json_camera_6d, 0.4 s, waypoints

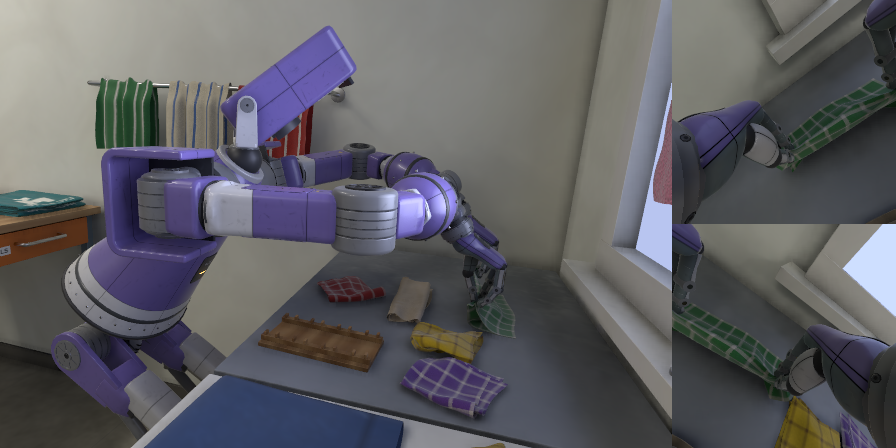R 294 149 882, -6 98 21, 96 12 -26, 0, tips 14 37 125, 21 49 125, 6 49 125, -13 47 122. L 345 115 1055, -6 98 21, -96 -11 26, 0, tips 16 -39 125, 23 -52 126, 5 -49 125, -13 -47 122. Base. Camera 1157, 6 -98 -21
{"right": {"position": [0.294, 0.149, 0.882], "rotation": [0.277, -0.188, 0.942, 0.959, 0.115, -0.259], "gripper": 0.000, "thumb": [0.014, 0.037, 0.125], "index": [0.021, 0.049, 0.125], "middle": [0.006, 0.049, 0.125], "ring": [-0.013, 0.047, 0.122]}, "left": {"position": [0.345, 0.115, 1.055], "rotation": [-0.280, 0.189, -0.941, -0.958, -0.114, 0.262], "gripper": 0.000, "thumb": [0.016, -0.039, 0.125], "index": [0.023, -0.052, 0.126], "middle": [0.005, -0.049, 0.125], "ring": [-0.013, -0.047, 0.122]}, "base": [0.000, 0.000, 0.000]}

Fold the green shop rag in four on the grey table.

{"right": {"position": [0.261, 0.167, 0.894], "rotation": [0.277, -0.186, 0.943, 0.959, 0.119, -0.258], "gripper": 0.000, "thumb": [0.018, 0.067, 0.111], "index": [0.019, 0.032, 0.118], "middle": [0.005, 0.041, 0.121], "ring": [-0.013, 0.047, 0.122]}, "left": {"position": [0.311, 0.133, 1.068], "rotation": [-0.280, 0.189, -0.941, -0.958, -0.117, 0.262], "gripper": 0.000, "thumb": [0.019, -0.071, 0.111], "index": [0.019, -0.033, 0.117], "middle": [0.005, -0.042, 0.121], "ring": [-0.013, -0.047, 0.122]}, "base": [0.000, 0.000, 0.000]}
